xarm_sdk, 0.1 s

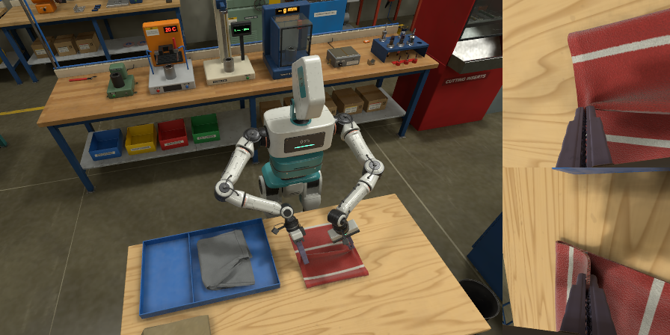R 563 -109 50, 61 21 -76, -79 7 -61, 3. L 546 122 63, 7 40 -91, 2 -92 -40, 3. Base. Camera 1221 -449 1386, -70 12 -70, 21 98 -4
right.set_servo_cartesian([563.2, -109.3, 49.9, -141.3, 11.9, -85.8])
right.set_gripper_position(20)
left.set_servo_cartesian([545.9, 122.5, 62.9, -156.4, -4.1, -0.7])
left.set_gripper_position(19)
base.move(0.0, 0.0, 0.0)

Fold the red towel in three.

right.set_servo_cartesian([557.0, -110.1, 43.8, -140.3, 11.3, -86.1])
right.set_gripper_position(0)
left.set_servo_cartesian([539.0, 123.4, 54.9, -155.9, -3.6, -0.7])
left.set_gripper_position(36)
